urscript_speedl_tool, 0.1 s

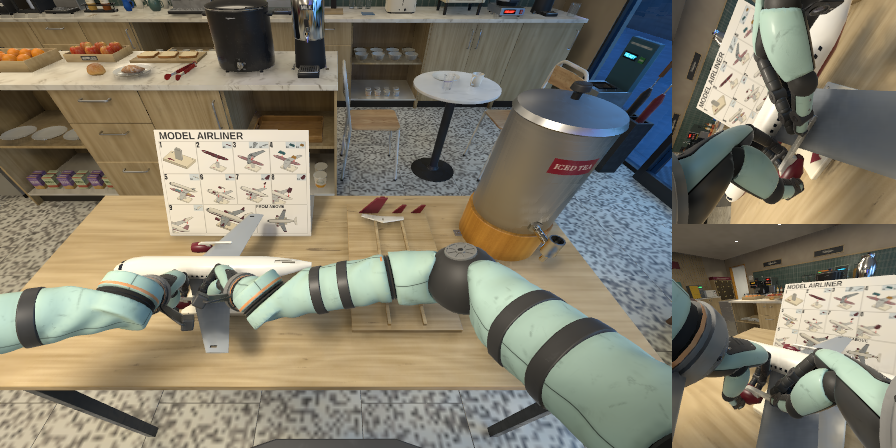R -265 499 299, -74 66 -13, -18 0 98, 0, tips 12 34 104, 18 42 105, 4 40 103. L -324 530 299, -24 97 0, 2 0 -100, 21, tips 13 -22 105, 17 -55 105, 3 -56 105. Base. Head 0 42. Camera 632, 0 71 71, 100 0 0

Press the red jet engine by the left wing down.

speedl(in_tool([0.044, 0.003, -0.037, 0.00, 0.00, 0.00]), a=5) # right
rq_move(255) # right
set_thumb([0.000, 0.000, 0.000]) # right
set_index([0.000, 0.000, 0.000]) # right
set_middle([0.000, 0.000, 0.000]) # right
speedl(in_tool([0.000, 0.000, 0.000, 0.00, 0.00, 0.00]), a=5) # left
rq_move(235) # left
set_thumb([0.000, 0.000, 0.000]) # left
set_index([0.000, 0.000, 0.000]) # left
set_middle([0.000, 0.000, 0.000]) # left
set_base([0.000, 0.000, 0.00])
set_head([0.00, 0.00])
